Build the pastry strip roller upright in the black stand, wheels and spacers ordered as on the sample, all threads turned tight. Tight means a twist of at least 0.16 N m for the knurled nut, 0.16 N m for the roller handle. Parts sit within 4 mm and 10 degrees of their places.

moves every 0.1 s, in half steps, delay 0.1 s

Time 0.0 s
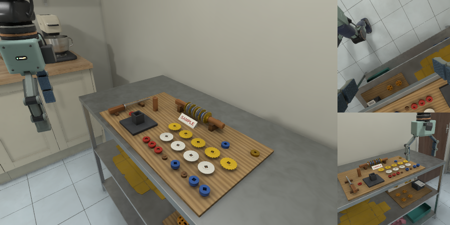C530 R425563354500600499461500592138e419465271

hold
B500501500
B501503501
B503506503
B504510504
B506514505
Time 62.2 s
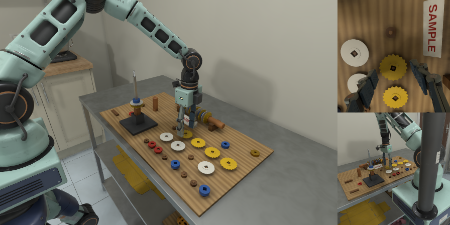C530 R519614414499600500564501576067e447494404

R498520499
R500510500
hold
hold
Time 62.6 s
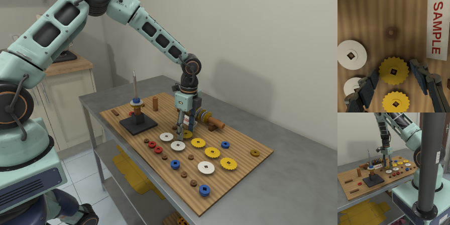C530 R519618413499600500564501577067e449496405

R500500500500500500482
hold
hold
hold
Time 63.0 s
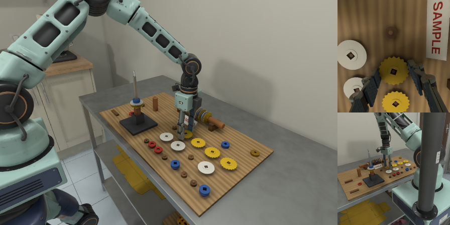C530 R519618413499600500564501577056e449496405

hold
R500500500500500500492
hold
hold
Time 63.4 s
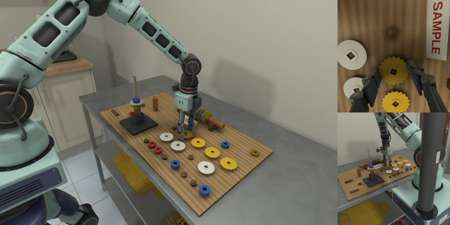C530 R519618413499600500564501577055e449496405

R500486500
R497472501500498500500
R484452507500496500500
R470436512500494500500
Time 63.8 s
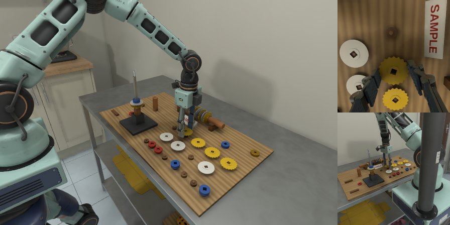C530 R518614414499600500564501577055e448494404

R456422519500490500500
R446416522500488500500
R444416523499488502500e436454481
R445416523499488502500
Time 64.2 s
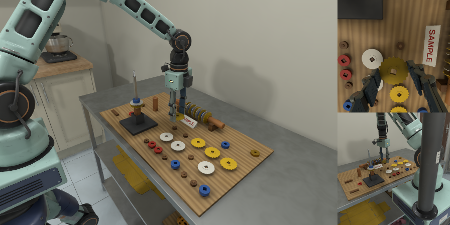C530 R507594419500600500557500582055e433481399

R445416525499488502500
R444414523497486501500
R444414523499486502500
R443414524499488502500
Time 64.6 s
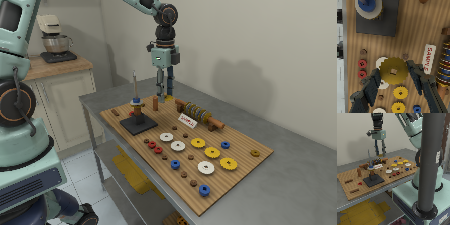C530 R496578423500600500549500587055e423474393

R445414525499488502500
R443416524499488502500
R438424525499488502500
R432434529499486502500
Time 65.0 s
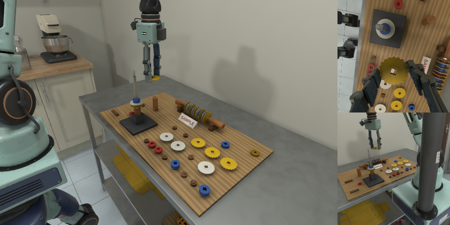C530 R482557429500600500540500592055e413465379

R430464530499486502500
R432492529499490502500
R448506522500494500500
R468508515500496500500
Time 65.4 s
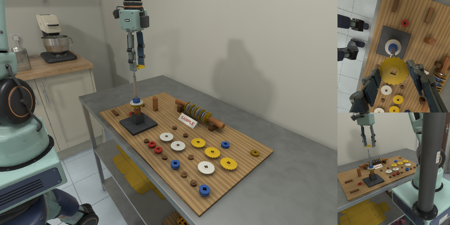C530 R469553435499600499533501594055e409464374

R484506507
R496502500501498503500
R500500500
R502500501500500500500
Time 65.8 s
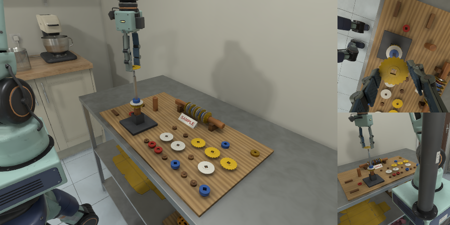C530 R466553436499600500531501595055e409463373

R500502500
R500510500500502500500
R500518500
R499526502500502500500
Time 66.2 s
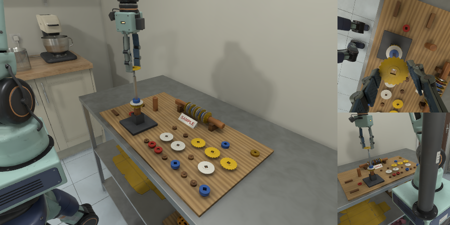C530 R466555436499600499532501595055e409463374

R499530502
R500532500
R503534499
R501544498
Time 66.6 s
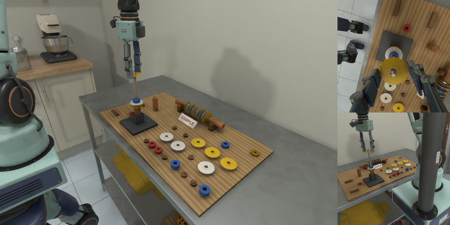C530 R466562436499600499532501595055e409464376

R500554500e496508526
R500566500
R499576502
R500572500
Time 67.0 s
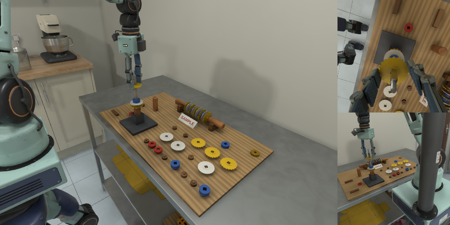C530 R466575436499600499532501595055e409466381

R501560498
R500542500
R500526500
R498512499
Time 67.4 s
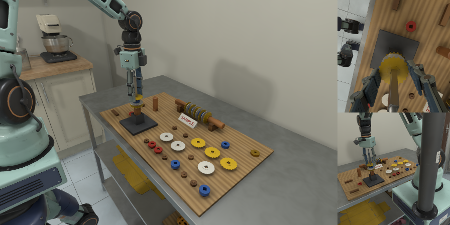C530 R466587436499600499533501595055e410469389

R500504500500500500512
R500500500
hold
hold
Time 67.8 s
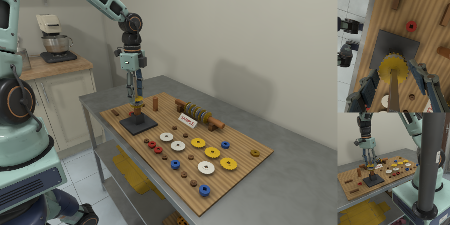C530 R466587436499600499533501595067e410469389

hold
hold
R500488500
R504478500
R517476494
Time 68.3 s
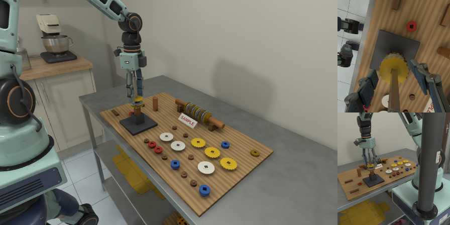C530 R466586436499600499533501595067e410469388

R537478489
R562484480
R582494473
R592502468500502500500
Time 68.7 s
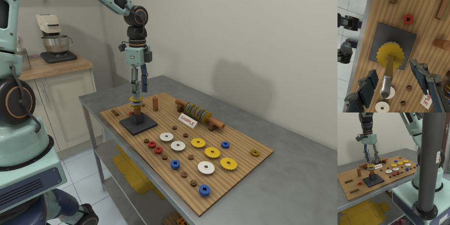C530 R474582433499600499532501595067e413469388

R591510465500504500500
R590522463501508498500
R588532464501510498474
R588536462499510497500
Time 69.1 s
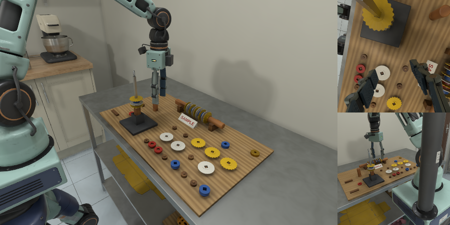C530 R496585425499600500537501593067e427476394

R586536463499510497500
R584536463501512498500
R585538461501512498500e562546516
R587538461501510498500
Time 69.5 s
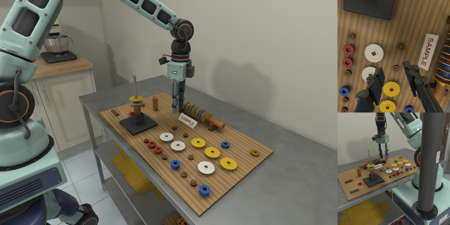C530 R515593416499600499544501590041e441485398

R586538463501510498500
R584536463501512498500
R582536462501512498500
R586538463501512498500
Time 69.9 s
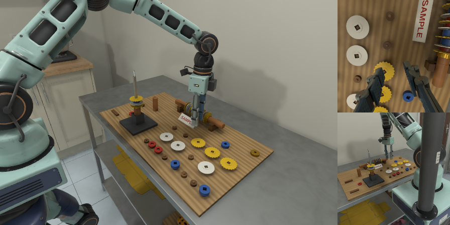C530 R531601409498600500551501586041e453494399

R586538463501510498500
R576534466501510498500
R566528470501508498500
R548520478501506498500
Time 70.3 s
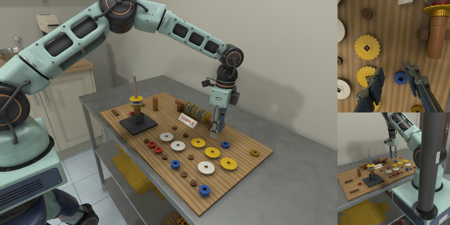C530 R550609401498600500558501582041e468507395

R531514487501504498500
R515506495
hold
hold
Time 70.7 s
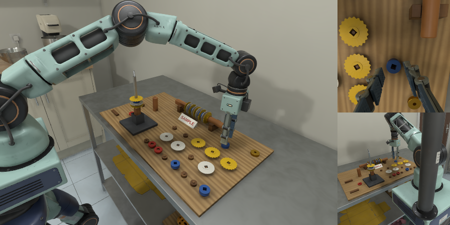C530 R557612397499600500560501580041e474514391

hold
R500506500
R500514500
R500526500500502500500
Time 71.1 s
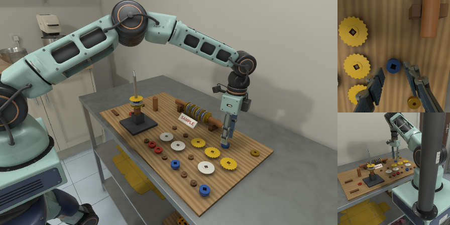C530 R557612398499600500560500580041e474514392

R500530500
R500526500
R499518502
hold
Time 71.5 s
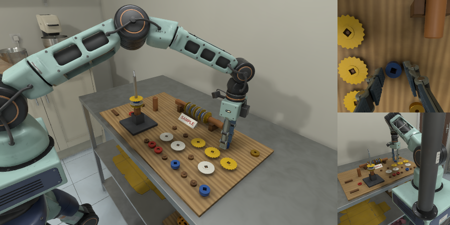C530 R557619398499600500561500579041e475517392

R500504500
hold
R500500500500500500482
hold
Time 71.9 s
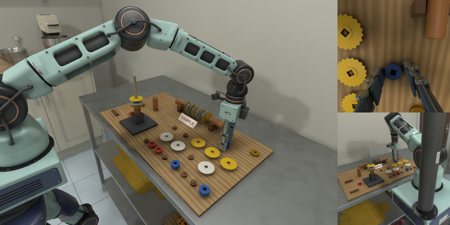C530 R557620398499600500561500579041e475517392

hold
hold
hold
hold
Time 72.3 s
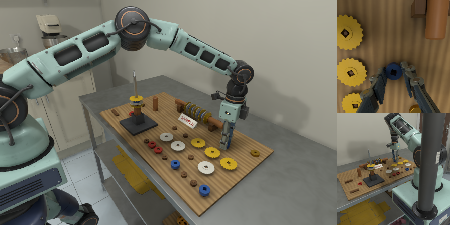C530 R557619398499600500561500579030e475517392

R500500500500500500490
hold
hold
hold
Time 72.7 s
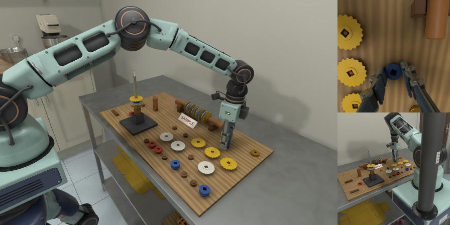C530 R557619398499600500561500579030e475517392

hold
R500488500
R496474500
R480460507500498500500
R464452516500496500500
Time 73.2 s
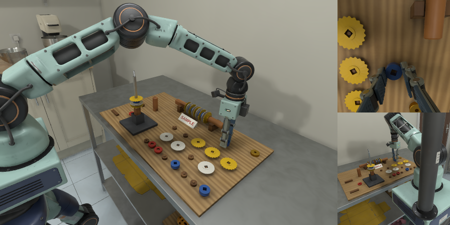C530 R555614398499600500560500580030e473513392

R445444525498494499500e447440526
R430440530499492502500e433434527
R423438532499492502500e430432519
R421438531499492502500
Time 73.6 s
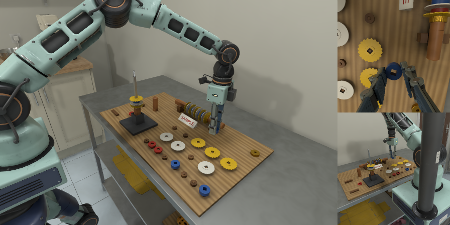C530 R543603404500600500556500583030e464502396

R423438532499492502500
R422438533499492502500
R423438532499492502500
R423438532499492502500
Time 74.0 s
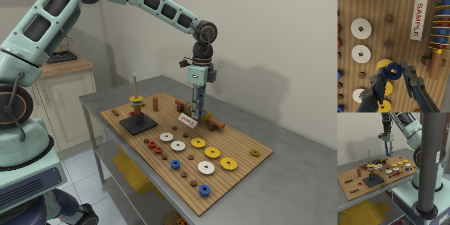C530 R527590411500600500551499586030e447488397

R422438533499492502500
R422438533499492502500
R423438532499492502500
R423438532499492502500
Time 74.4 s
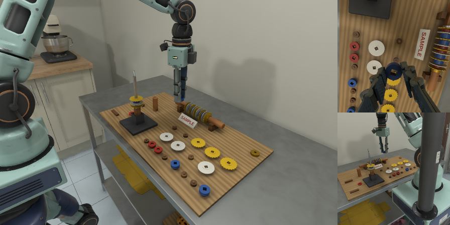C530 R508575419500600500545499589030e429474391

R423438532499490502500
R425438532499490502500
R425440532499492502500
R422440533499492502500
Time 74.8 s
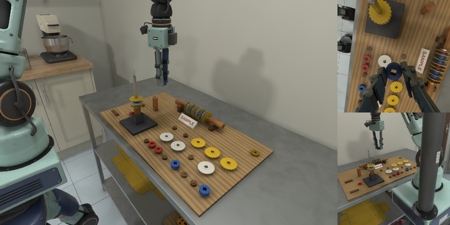C530 R493563425500600500540500592030e420469385

R422444533499492502500
R425450532499492502500
R427472531499492502500
R432494529499494502500
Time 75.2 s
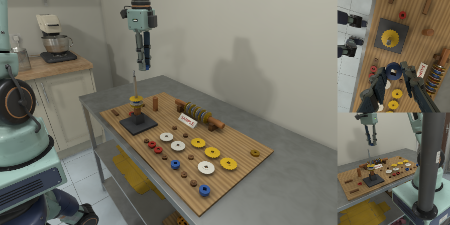C530 R476551432500600500534500594030e412464376

R451510521499496502500
R469512513
R487506506502498501500
hold
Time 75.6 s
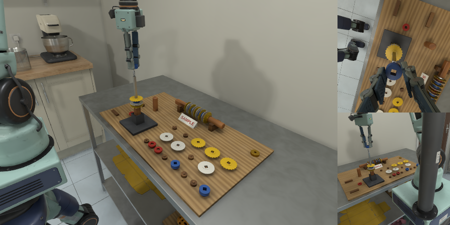C530 R466552436500600499531501595030e409463373

R500500500
hold
R500502500
R500508500500502500500
R500518500
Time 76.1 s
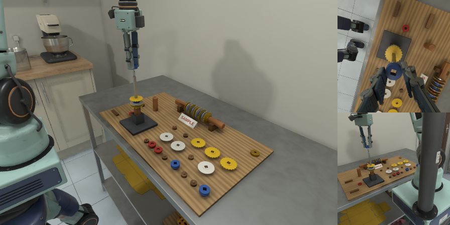C530 R466553436499600500531500595030e409463372

R500526500
R500530500502500501500
R500532500e497504514
R500532500
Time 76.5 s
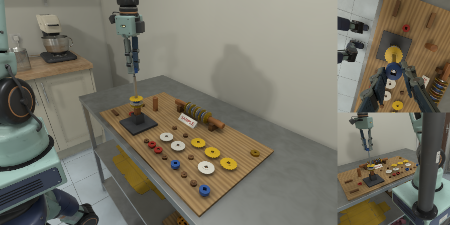C530 R466559436499600500532500595030e409464375

R500538500
R501550498
R500564500
R500572500
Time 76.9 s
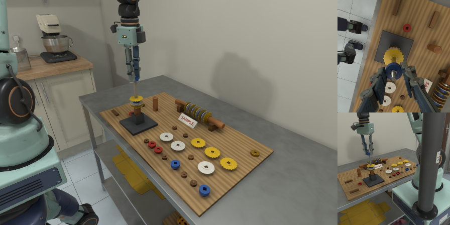C530 R466567436499600500532500595030e409464377

R500570500
R500558500
R500542500500500500500
R500526500
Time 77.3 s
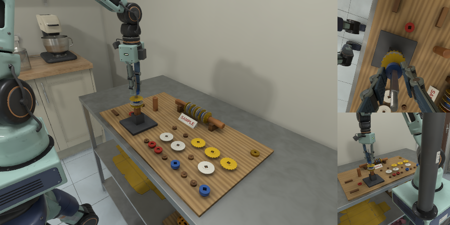C530 R466581436499600500532500595030e410467384

R500510500
R501504498500500500511
R500500500
hold
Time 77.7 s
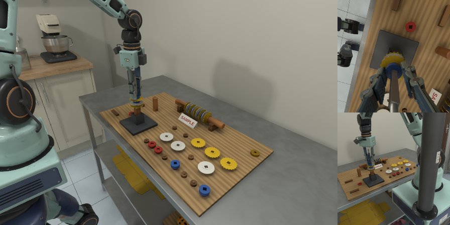C530 R466585436499600500532500595030e411468386

hold
hold
hold
R501488498
R503478497
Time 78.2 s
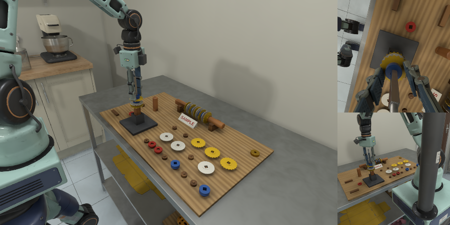C530 R466585436499600500532500595041e411468386

R517474494
R539478490
R566486479
R584496469
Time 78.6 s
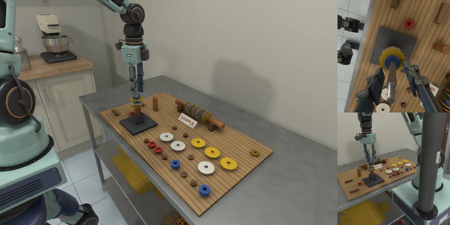C530 R472580434499600500532500595041e413468385

R585510459500498500500
R580526450500494500526
R567542441501492498500
R555556434499490497500e536516512
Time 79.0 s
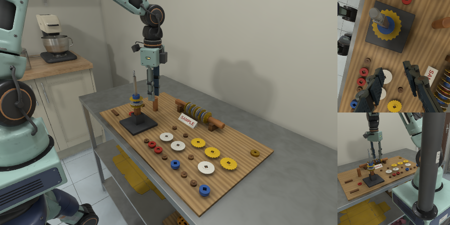C530 R490583424498600500529500596044e423471389

R546562432499488497500e538518513
R544562434499488497500
R543562435501488498500
R544562434500488500500
